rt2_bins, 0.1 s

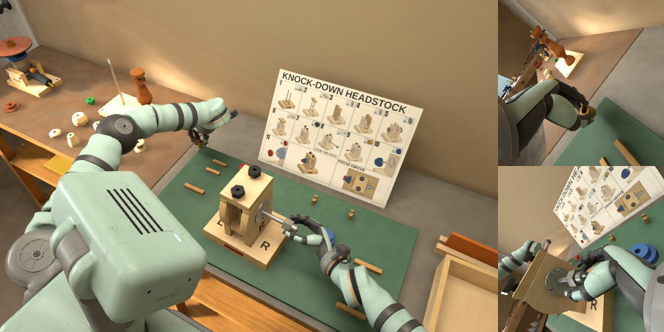R 455 -74 146, -11 99 7, 93 13 -34, 42, tips 13 12 105, 20 66 105, 5 67 105. L 651 335 74, 0 0 -100, -18 -98 0, 15, tips 13 -25 104, 20 -53 105, 5 -52 105. Base. Camera -18 -257 908, 58 36 -74, 50 -87 -3

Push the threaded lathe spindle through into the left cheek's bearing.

0 128 128 128 128 128 128 154 128 128 128 128 128 128 128 128 128 128 128 128 128 128 128 255 128 128 128 128 128 128 128 128 128 128 128 128
